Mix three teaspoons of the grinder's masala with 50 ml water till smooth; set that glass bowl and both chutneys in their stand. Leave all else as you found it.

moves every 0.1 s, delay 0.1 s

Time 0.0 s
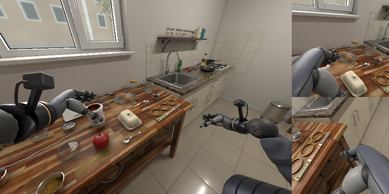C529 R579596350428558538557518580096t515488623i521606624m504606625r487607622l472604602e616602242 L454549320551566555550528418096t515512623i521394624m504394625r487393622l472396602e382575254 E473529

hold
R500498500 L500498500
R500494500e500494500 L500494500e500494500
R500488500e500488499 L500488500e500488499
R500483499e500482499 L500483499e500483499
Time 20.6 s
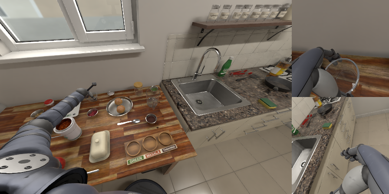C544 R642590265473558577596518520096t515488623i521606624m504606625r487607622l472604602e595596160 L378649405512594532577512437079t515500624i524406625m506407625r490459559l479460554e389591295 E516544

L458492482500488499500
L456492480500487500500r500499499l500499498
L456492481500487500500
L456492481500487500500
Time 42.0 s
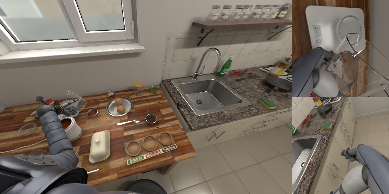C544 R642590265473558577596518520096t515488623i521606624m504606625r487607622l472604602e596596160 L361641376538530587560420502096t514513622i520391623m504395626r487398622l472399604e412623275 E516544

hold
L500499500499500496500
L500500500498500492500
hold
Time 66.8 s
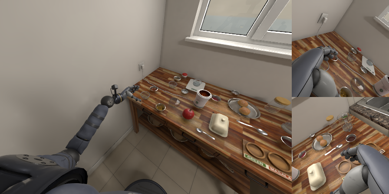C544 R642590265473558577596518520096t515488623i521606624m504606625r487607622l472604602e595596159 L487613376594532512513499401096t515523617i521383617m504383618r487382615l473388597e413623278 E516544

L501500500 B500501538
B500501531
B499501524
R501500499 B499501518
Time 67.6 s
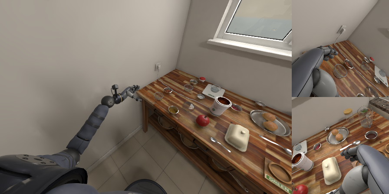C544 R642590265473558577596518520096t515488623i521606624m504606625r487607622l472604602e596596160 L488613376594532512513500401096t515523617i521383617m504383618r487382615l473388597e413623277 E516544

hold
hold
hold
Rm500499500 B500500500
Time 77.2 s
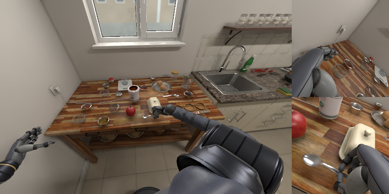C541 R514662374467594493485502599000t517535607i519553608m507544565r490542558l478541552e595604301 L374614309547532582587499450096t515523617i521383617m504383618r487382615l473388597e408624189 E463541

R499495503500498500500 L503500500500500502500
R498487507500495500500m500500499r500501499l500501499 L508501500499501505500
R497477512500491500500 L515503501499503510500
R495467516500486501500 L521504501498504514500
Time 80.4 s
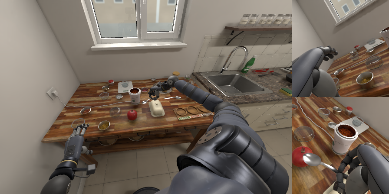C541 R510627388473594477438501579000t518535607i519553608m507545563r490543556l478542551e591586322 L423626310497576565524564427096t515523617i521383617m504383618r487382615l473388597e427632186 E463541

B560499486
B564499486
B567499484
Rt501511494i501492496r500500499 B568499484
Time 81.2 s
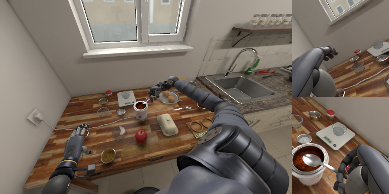C541 R510627388474594477438502579000t517535607i519553608m507545563r490543556l478542551e593586319 L423626310498576565524563427096t515523617i521383617m504383618r487382615l473388597e430632182 E463541

B549499489
B541499491
B532500494
B522500496
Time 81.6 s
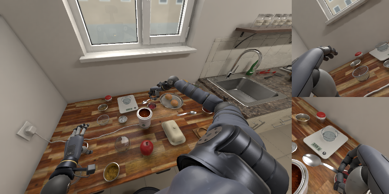C541 R510627388474594477438502579000t517535607i519553608m507545563r490543556l478542551e593586320 L423626310498576565524563427096t515523617i521383617m504383618r487382615l473388597e429632183 E463541

B512500498
B503500503
B499500517
B499500535
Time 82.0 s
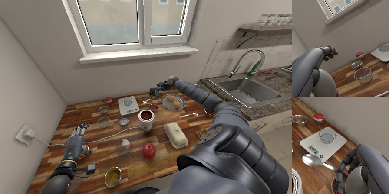C541 R510627388474594477438502579000t517535607i519553608m507545563r490543556l478542551e592586321 L423626310498576565524563427096t515523617i521383617m504383618r487382615l473388597e428632185 E463541

R498499500 L498500499 B500500551
R495501501 B500500561
L497501500 B500500565
R499499499 B500500563
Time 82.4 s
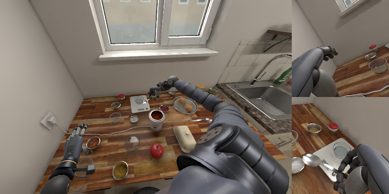C541 R510627388473594477438502579000t517535607i519553608m507545563r490543556l478542551e594586319 L423626310498576565524563427096t515523617i521383617m504383618r487382615l473388597e427632187 E463541

B500500555
B500500542
R502501500 B500500525
L501500501
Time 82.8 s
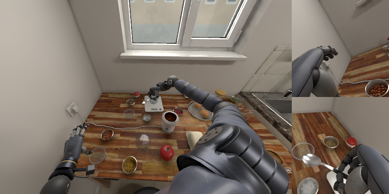C541 R510627388474594477438502579000t517535607i519553608m507545563r490543556l478542551e592586321 L423626310498576565524564427096t515523617i521383617m504383618r487382615l473388597e427632186 E463541

R503500501 L502500501
hold
hold
hold
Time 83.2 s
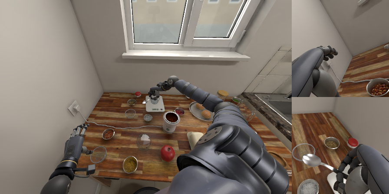C541 R510627389473594477438502579000t517535607i519553608m507545563r490543556l478542551e591586322 L423626310498576565524564427096t515523617i521383617m504383618r487382615l473388597e427632185 E463541

L499500500
hold
hold
hold
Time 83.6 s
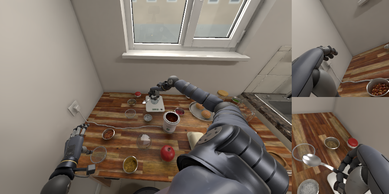C541 R510627389473594477438502579000t517535607i519553608m507545563r490543556l478542551e591586322 L423626310498576565524564427096t515523617i521383617m504383618r487382615l473388597e427632185 E463541

Re496510498
Re490522495
Re485529493
Re482531493
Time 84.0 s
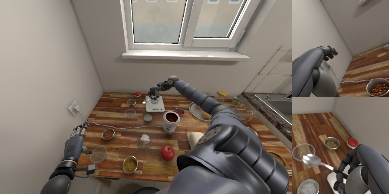C541 R510627389473594477438501579000t517535607i519553608m507545563r490543556l478542551e590590321 L423626310498576565524564427096t515523617i521383617m504383618r487382615l473388597e427632185 E463541

Re479530493
Re476529493
Re474527494
Re475523495
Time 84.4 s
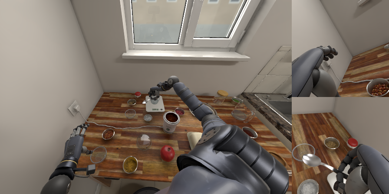C541 R510627389473594477438501579000t517535607i519553608m507545563r490543556l478542551e581603317 L423626310498576565524564427096t515523617i521383617m504383618r487382615l473388597e427632185 E463541

hold
hold
hold
R504491497502498497500
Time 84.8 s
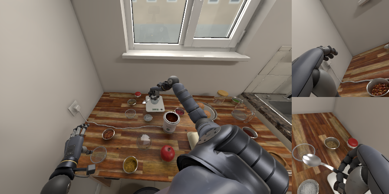C541 R510627389473594477438502579000t517535607i519553608m507545563r490543556l478542551e574609316 L423626310498576565524564427096t515523617i521383617m504383618r487382615l473388597e427632185 E463541

R509482494504495494500
R514475491506492490500
R518473488508490488500
R520478486510490488500e518486499
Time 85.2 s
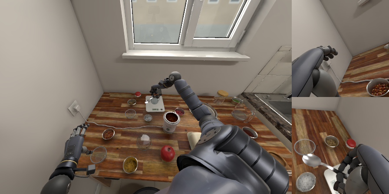C541 R515619386486597482432503573000t517535607i519553608m507545563r490543556l478542551e578605317 L423626310498576565524564427096t515523617i521383617m504383618r487382615l473388597e427632185 E463541

R521486486510489488500e519490495
R521490486510489488500
R521490486511489489500
R522490486512489490500
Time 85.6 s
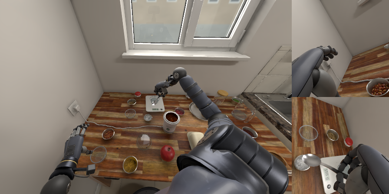C541 R524613381503600495423505563000t517535607i519553608m507545563r490543556l478542551e587600316 L423626310498576565524564427096t515523617i521383617m504383618r487382615l473388597e427632186 E463541

R522490485513489491500
R521490484513490491500
R521491484513490492500
R521492484514489493500
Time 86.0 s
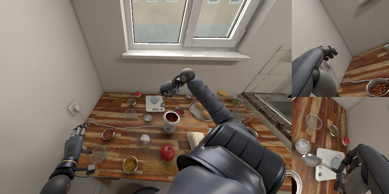C541 R535608375517597519414506550000t517535607i519553608m507545563r490543556l478542551e595598308 L423626310498576565524564427096t515523617i521383617m504383618r487382615l473388597e427632186 E463541

R520493483514489493500
R518499483515490494500
R517507484514490495500
R515510486512492496500
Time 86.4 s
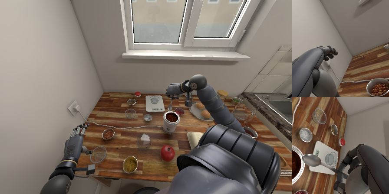C541 R542606369521589540408504538000t517535607i519553608m507545563r490543556l478542551e599604294 L423626310498576565524564427096t515523617i521383617m504383618r487382615l473388597e427632185 E463541

R511510490509494498500
R505507495504497499500
hold
hold
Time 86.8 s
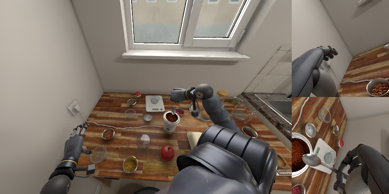C541 R547609365520582554405503530000t517535607i519553608m507545563r490543556l478542551e599610281 L423626310498576565524564427096t515523617i521383617m504383618r487382615l473388597e427632186 E463541

hold
hold
R491506500501500500500
R483512501502500500500
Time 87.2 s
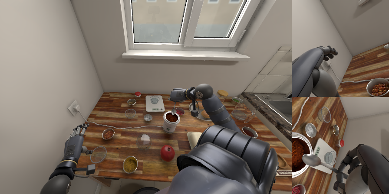C541 R547610365520582553405504530000t517535607i519553608m507545563r490543556l478542551e599610281 L423626310498576565524564427096t515523617i521383617m504383618r487382615l473388597e427632185 E463541

R487516501
R495518500
R500518500
R501516500
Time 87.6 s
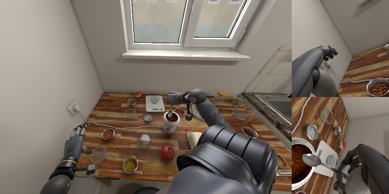C541 R542616366520581555405503530000t517535607i519553608m507545563r490543556l478542551e598612279 L423626310498576565524564427096t515523617i521383617m504383618r487382615l473388597e427632185 E463541

R501515499499500500500
R500514500498500500500
R500513501497500501500
R500511502496500501500
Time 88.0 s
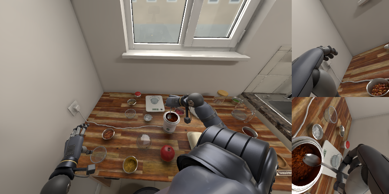C541 R543624366520582553405504530000t517535607i519553608m507545563r490543556l478542551e597614276 L423626310498576565524564427096t515523617i521383617m504383618r487382615l473388597e427632186 E463541

R501509502493500502500
R501506503490500503500e499498512
R501506502489500503500
R500506501489500503500
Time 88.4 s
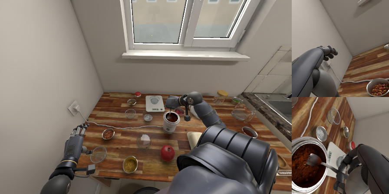C541 R543628367517589543405504530000t517535607i519553609m507545563r490543556l478542551e596613279 L423626310498576565524564427096t515523617i521383617m504383618r487382615l473388597e427632186 E463541

R499505499491500503500
R499504497493500503500
R499504496494500502500
R499503496495500501500
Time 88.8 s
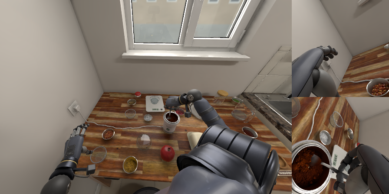C541 R542630365513594531404503529000t517535607i519553609m507545563r490543556l478542551e596612283 L423626310498576565524564427096t515523617i521383617m504383618r487382615l473388597e427632185 E463541

R499502497496500501500
R500502499497500501500t503510494i502491494
R500501501496500501500
R500500503494499501500
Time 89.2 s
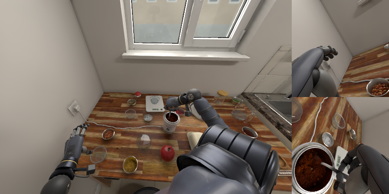C541 R542631364512596526404504529000t518535607i519553608m507545563r490543556l478542551e596612284 L423626310498576565524564427096t515523617i521383617m504383618r487382615l473388597e427632185 E463541

R501500504492500502500
R502500505490500503500
R502501506487500504500
R502502507485500505500
